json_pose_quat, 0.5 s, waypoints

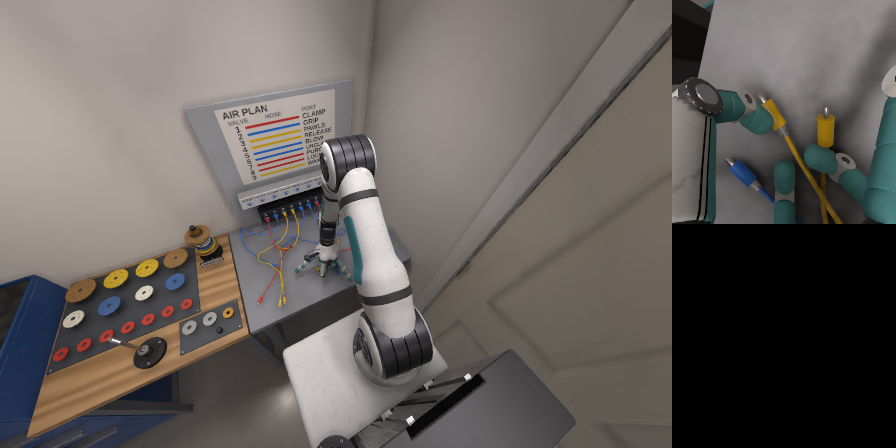R 442 -14 12, -31 24 -92, 74 -55 -39, 36, tips 0 -27 133, 113 -37 129, 14 20 130, -15 22 133, -112 -37 129. Base. Camera 11 151 880, 57 -29 -77, -45 -89 0
{"arm": {"position": [0.442, -0.014, 0.012], "rotation": [0.179, -0.877, -0.437, 0.087], "gripper": 0.036, "thumb": [0.000, -0.027, 0.133], "index": [0.113, -0.037, 0.129], "middle": [0.014, 0.020, 0.130], "ring": [-0.015, 0.022, 0.133], "little": [-0.112, -0.037, 0.129]}, "base": [0.000, 0.000, 0.000]}

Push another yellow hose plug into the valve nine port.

{"arm": {"position": [0.425, 0.001, 0.009], "rotation": [0.182, -0.876, -0.437, 0.090], "gripper": 0.039, "thumb": [0.000, -0.026, 0.133], "middle": [0.017, 0.023, 0.134], "ring": [-0.015, 0.022, 0.132], "little": [-0.113, -0.037, 0.130]}}
